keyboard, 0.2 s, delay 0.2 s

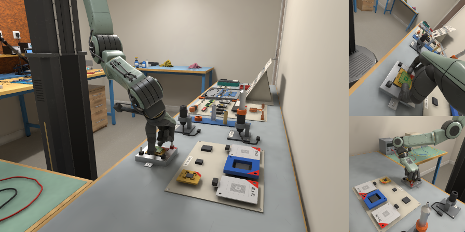R -55 357 757, -2 100 3, 33 -2 94, 21, tips 22 29 129, 23 83 131, 8 54 76, -14 51 67. Base. Camera 381, 0 30 96, 100 0 0

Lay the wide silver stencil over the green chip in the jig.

> r15 z5 index 0 1 0 middle 0 -2 7 ring 1 -2 7
